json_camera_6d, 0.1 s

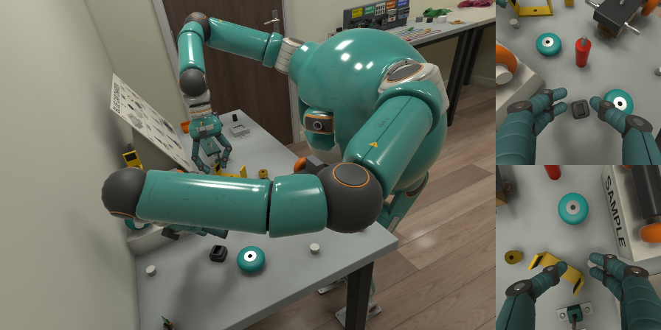R -96 1 797, 20 92 33, -97 24 -7, 31, tips 0 -24 146, 12 24 147, -12 24 147. L -75 138 584, 40 42 81, 85 16 -50, 31, tips 0 25 145, 12 -24 146, -12 -24 147. Base. Camera 489, -16 -82 -54
{"right": {"position": [-0.096, 0.001, 0.797], "rotation": [0.145, 0.306, -0.941, -0.969, 0.236, -0.073], "gripper": 0.031, "thumb": [0.000, -0.024, 0.146], "index": [0.012, 0.024, 0.147], "middle": [-0.012, 0.024, 0.147]}, "left": {"position": [-0.075, 0.138, 0.584], "rotation": [0.342, -0.893, 0.293, 0.850, 0.161, -0.501], "gripper": 0.031, "thumb": [0.000, 0.025, 0.145], "index": [0.012, -0.024, 0.146], "middle": [-0.012, -0.024, 0.147]}, "base": [0.000, 0.000, 0.000]}

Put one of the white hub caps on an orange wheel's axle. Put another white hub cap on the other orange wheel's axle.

{"right": {"position": [-0.109, 0.012, 0.807], "rotation": [0.149, 0.452, -0.880, -0.974, 0.223, -0.050], "gripper": 0.031, "thumb": [0.000, -0.025, 0.146], "index": [0.012, 0.024, 0.147], "middle": [-0.012, 0.024, 0.147]}, "left": {"position": [-0.101, 0.148, 0.582], "rotation": [0.472, -0.816, 0.333, 0.788, 0.222, -0.574], "gripper": 0.032, "thumb": [0.000, 0.025, 0.145], "index": [0.012, -0.023, 0.147], "middle": [-0.012, -0.023, 0.147]}, "base": [0.000, 0.000, 0.000]}
